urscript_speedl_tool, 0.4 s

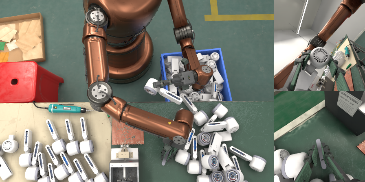R 131 1266 68, -19 86 -48, -93 0 37, 15. L 71 1099 366, -91 -29 -30, -35 91 20, 59. Camera 1293, -1 96 30, 100 1 0

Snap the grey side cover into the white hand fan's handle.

speedl(in_tool([0.085, 0.003, -0.160, 0.08, 0.00, -0.12]), a=5) # right
rq_move(234) # right
speedl(in_tool([0.000, 0.000, 0.000, 0.00, 0.00, 0.00]), a=5) # left
rq_move(163) # left
